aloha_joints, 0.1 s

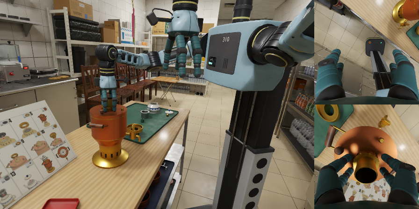R joints 66 20 -62 73 -118 100 127, 555 -111 264, 1 0 -100, -14 99 0, 64, tips 19 -40 131, 19 40 131, -19 40 131, -19 -41 131. L joints 124 59 -97 123 -63 99 -25, 362 196 464, 0 0 -100, 0 -100 0, 112, tips 19 66 131, 19 -66 131, -19 -66 131, -19 66 131. Torso joints 849. Base. Camera 532 629 510, -24 -92 -31, -97 24 5
[2.160, 1.027, -1.692, 2.147, -1.105, 1.725, -0.431, 1.00, 0.019, 0.066, 0.131, 0.019, -0.066, 0.131, -0.019, -0.066, 0.131, -0.019, 0.066, 0.131, 1.158, 0.348, -1.079, 1.271, -2.054, 1.751, 2.211, 0.57, 0.019, -0.040, 0.131, 0.019, 0.040, 0.131, -0.019, 0.040, 0.131, -0.019, -0.041, 0.131, 0.849, 0.000, 0.000, 0.000]

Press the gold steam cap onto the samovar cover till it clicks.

[2.160, 1.027, -1.692, 2.148, -1.105, 1.725, -0.431, 1.00, 0.019, 0.066, 0.131, 0.019, -0.066, 0.131, -0.019, -0.066, 0.131, -0.019, 0.066, 0.131, 1.186, 0.349, -1.065, 1.281, -2.038, 1.788, 2.217, 0.57, 0.019, -0.040, 0.131, 0.019, 0.041, 0.131, -0.019, 0.041, 0.131, -0.019, -0.040, 0.131, 0.849, 0.000, 0.000, 0.000]
